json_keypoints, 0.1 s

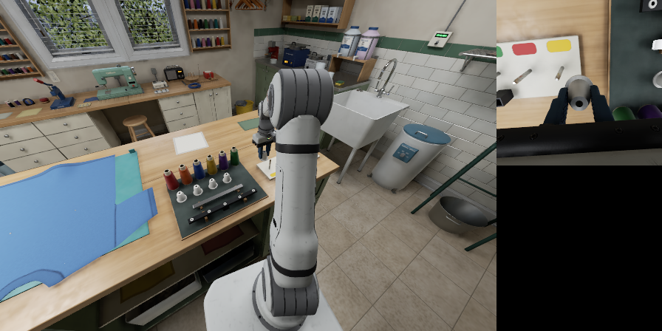R 563 -164 1022, 0 1 -100, -18 98 1, 30. Base. Camera 2 122 1531, 69 -25 -68, -34 -94 0
{"arm": {"points": [562.6, -164.5, 1142.2, 567.5, -188.5, 1022.1, 558.4, -139.2, 1022.3]}, "base": [0.0, 0.0, 0.000]}

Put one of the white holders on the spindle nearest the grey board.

{"arm": {"points": [559.5, -193.6, 1149.0, 564.0, -216.3, 1029.0, 555.5, -170.6, 1029.0]}, "base": [0.2, 0.0, 0.000]}
